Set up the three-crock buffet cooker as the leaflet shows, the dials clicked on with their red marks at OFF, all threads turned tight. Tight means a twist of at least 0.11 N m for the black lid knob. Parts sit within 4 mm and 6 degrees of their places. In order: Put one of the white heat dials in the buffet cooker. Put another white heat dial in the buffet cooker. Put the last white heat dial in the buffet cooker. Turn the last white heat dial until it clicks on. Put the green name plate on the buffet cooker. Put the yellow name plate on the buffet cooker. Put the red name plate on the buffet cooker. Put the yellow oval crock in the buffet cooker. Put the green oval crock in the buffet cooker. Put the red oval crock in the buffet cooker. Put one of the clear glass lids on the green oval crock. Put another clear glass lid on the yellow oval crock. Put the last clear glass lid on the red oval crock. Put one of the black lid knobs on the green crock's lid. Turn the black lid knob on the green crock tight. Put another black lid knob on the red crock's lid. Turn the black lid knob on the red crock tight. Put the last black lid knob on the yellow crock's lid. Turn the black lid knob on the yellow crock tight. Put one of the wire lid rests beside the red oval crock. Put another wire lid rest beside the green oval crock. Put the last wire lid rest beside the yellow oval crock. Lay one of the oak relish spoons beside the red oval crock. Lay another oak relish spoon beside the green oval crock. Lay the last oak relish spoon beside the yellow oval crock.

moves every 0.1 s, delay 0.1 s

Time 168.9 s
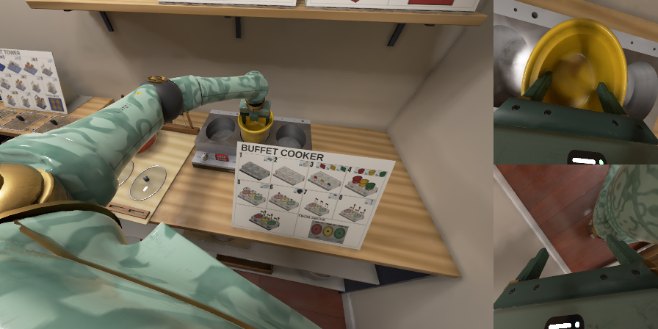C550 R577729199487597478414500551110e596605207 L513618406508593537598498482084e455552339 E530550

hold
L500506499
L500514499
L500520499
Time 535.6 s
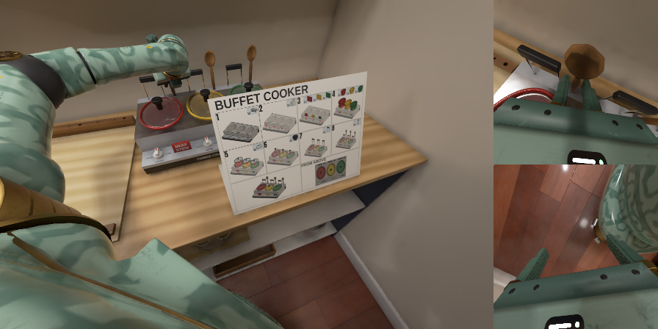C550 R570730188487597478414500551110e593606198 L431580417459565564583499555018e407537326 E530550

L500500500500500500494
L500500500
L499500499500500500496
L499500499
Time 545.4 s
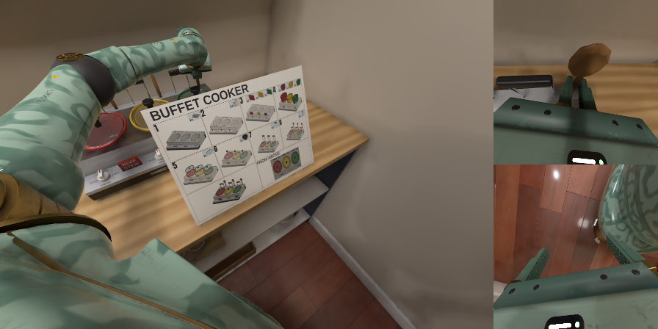C550 R570730188487597478414500551110e593606198 L452580436480565573596498528012e425540335 E530550

L500499500500500500496
hold
hold
hold
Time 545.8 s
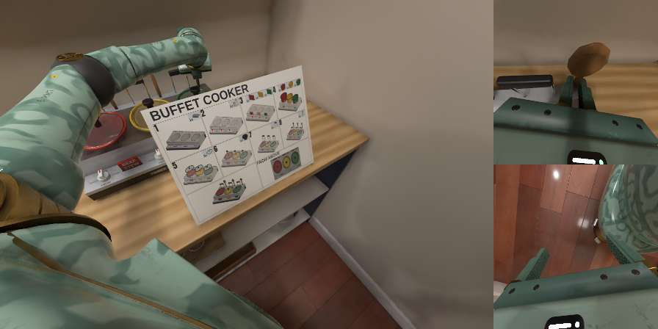C550 R570730188487597478414500551110e593606198 L452580436480565573596499528012e425540335 E530550

L500498499502500500500
L500496498503500500500
L499497497503500500500
L499498498502500501500
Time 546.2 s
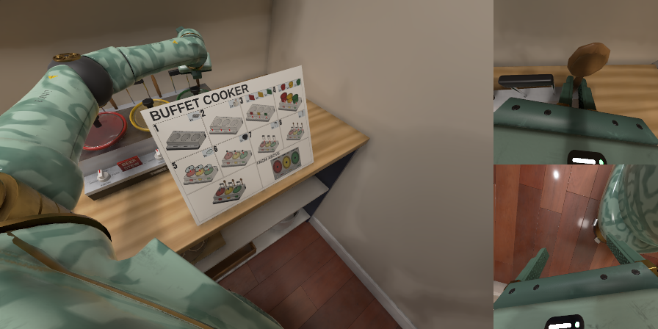C550 R570730188487597478414500551110e593606198 L452579436480563575596498528012e423540334 E530550

L499502499
L500503500
L500502500
hold
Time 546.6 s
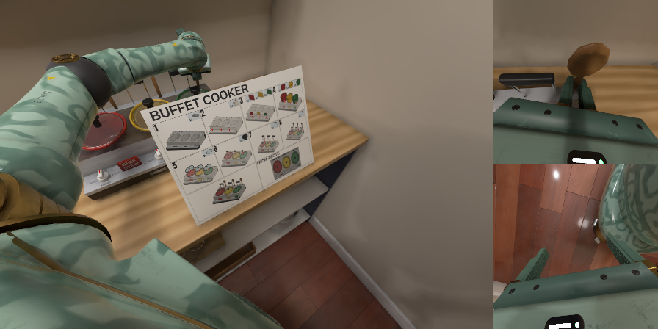C550 R570730188487597478414500551110e593606198 L452580436479562576596498528012e423541334 E530550

hold
L500500499500500500519
hold
hold
hold
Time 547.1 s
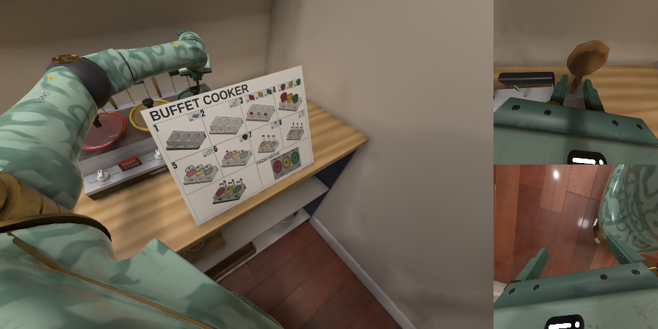C550 R570730188487597478414500551110e593606198 L452580436479562576596498528031e423541334 E530550

L501496494
L504491485
L507483477499500499500e485489494
L510474472497500499500
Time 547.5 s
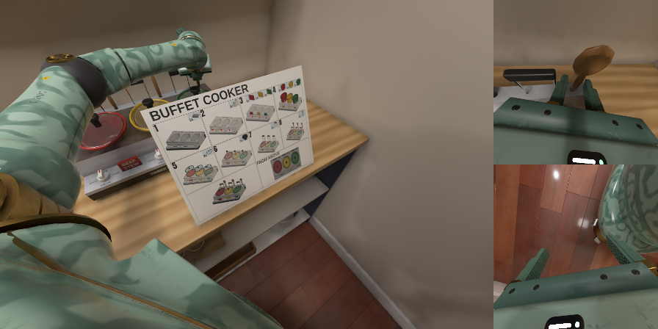C550 R570730188487597478414500551110e593606198 L453577431479562576596499528031e419539332 E530550

L513466472493500498500
L514459477490499497500
L514456481488499497500
L515454481487500497500
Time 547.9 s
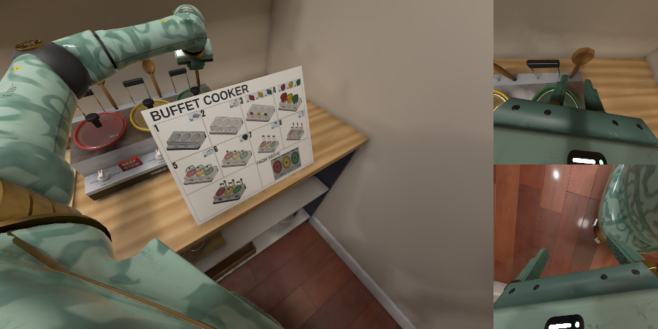C550 R570730189487597478414500551110e593606198 L458562421481570569596498528031e419531332 E530550

L515453480486500496500
L515453480486499496500e522470503
L514457482488500497500
L512462485490500498500
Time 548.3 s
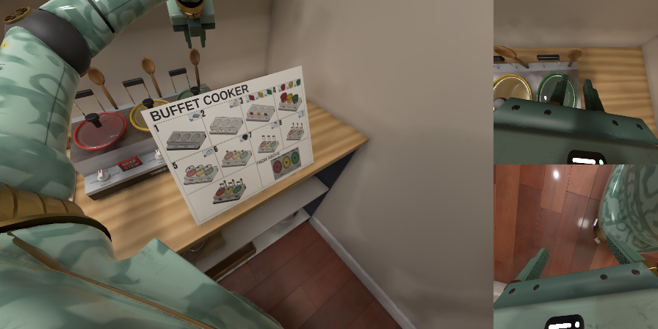C550 R570730189487597478414500551110e593606198 L465543412485583554596499528031e427520333 E530550

L509472488492500498500
L506481492495500499500
L503489495497500499500
hold
